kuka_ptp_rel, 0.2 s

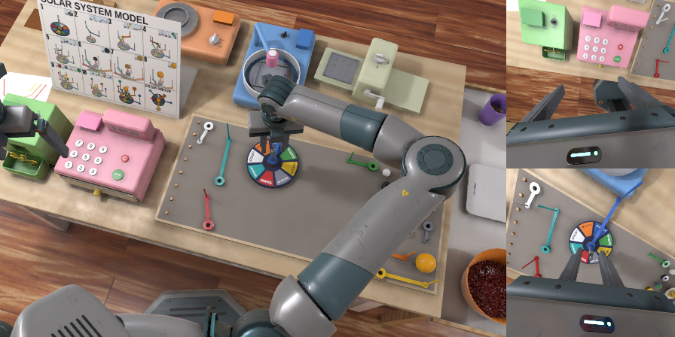R joints 107 51 -113 111 -84 77 55, 565 -296 126, 1 1 -100, 4 -100 -1, 40. L joints 108 50 -82 118 -70 103 -108, 492 247 304, 0 0 -100, 0 -100 0, 128. Torso joints 629. Base. Camera 83 -232 1177, 37 -1 -93, -4 -100 -1

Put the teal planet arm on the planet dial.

R: PTP_REL {A1 2.37, A2 -1.91, A3 1.96, A4 0.88, A5 3.16, A6 2.37, A7 5.19}
R: GRIP(44.0)
L: PTP_REL {A1 -0.04, A2 -0.01, A3 -0.02, A4 -0.07, A5 -0.03, A6 0.00, A7 -0.06}
